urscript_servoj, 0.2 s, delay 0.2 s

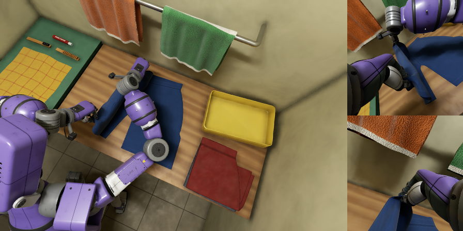R joints 116 51 -61 91 39 -68 65, 722 -293 160, 43 9 -90, 84 -41 36, 0, tips 14 37 125, 22 51 126, 2 50 125, -13 47 121. L joints 140 7 -72 110 74 -95 73, 426 -131 185, -1 0 -100, -88 47 1, 0, tips 16 -36 125, 22 -51 126, 7 -52 126, -12 -47 122. Torso joints 255. Base. Camera 188 -463 987, 33 -2 -94, 8 -100 5
servoj([2.0230, 0.8915, -1.0642, 1.5799, 0.6851, -1.1926, 1.1413]) # right
rq_move(255) # right
set_thumb([0.014, 0.037, 0.125]) # right
set_index([0.022, 0.051, 0.126]) # right
set_middle([0.002, 0.050, 0.125]) # right
set_ring([-0.013, 0.047, 0.121]) # right
servoj([2.4418, 0.1278, -1.2517, 1.9230, 1.2847, -1.6495, 1.2798]) # left
rq_move(254) # left
set_thumb([0.016, -0.036, 0.125]) # left
set_index([0.022, -0.051, 0.126]) # left
set_middle([0.007, -0.052, 0.126]) # left
set_ring([-0.012, -0.047, 0.122]) # left
set_torso([0.255])
set_base([0.000, 0.000, 0.0000])

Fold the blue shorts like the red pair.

servoj([2.0235, 0.8897, -1.0648, 1.5801, 0.6831, -1.1940, 1.1419]) # right
set_thumb([0.020, 0.077, 0.102]) # right
set_index([0.018, 0.026, 0.113]) # right
set_middle([0.005, 0.039, 0.119]) # right
servoj([2.4415, 0.1306, -1.2505, 1.9250, 1.2861, -1.6497, 1.2791]) # left
rq_move(255) # left
set_thumb([0.021, -0.076, 0.103]) # left
set_index([0.018, -0.027, 0.114]) # left
set_middle([0.005, -0.038, 0.119]) # left
set_ring([-0.012, -0.046, 0.122]) # left
set_base([-0.020, -0.053, 0.0421])
